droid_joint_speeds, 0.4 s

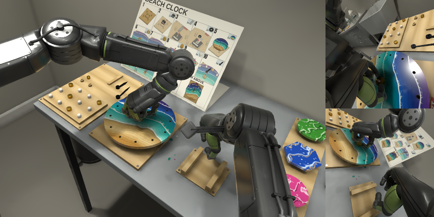R joints 98 42 -95 86 107 -55 -19, 553 -126 78, 0 0 -100, 50 86 0, 10, tips 17 29 106, 17 65 107, 6 43 74, -10 40 66, -22 39 60. L joints 99 3 -111 49 122 -116 -161, 494 90 40, 0 0 -100, 90 -44 0, 11, tips 18 -29 106, 18 -64 108, 6 -45 63, -10 -43 56, -22 -42 51. Torso joints 337. Base. Camera 204 -349 571, 48 56 -68, 79 -61 6

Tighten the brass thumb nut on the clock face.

[0.00, 0.00, 0.00, 0.00, 0.00, 0.00, 0.00, 0.89, 0.000, 0.000, 0.000, 0.000, 0.000, 0.000, 0.000, 0.000, 0.000, 0.000, 0.000, 0.000, 0.000, 0.000, 0.000, 0.00, 0.00, 0.00, 0.00, 0.00, 0.00, 0.01, 0.84, 0.000, 0.025, 0.008, -0.003, -0.034, 0.010, 0.000, 0.000, 0.000, 0.000, 0.000, 0.000, 0.000, 0.000, 0.000, 0.000, 0.000, 0.000, 0.000]
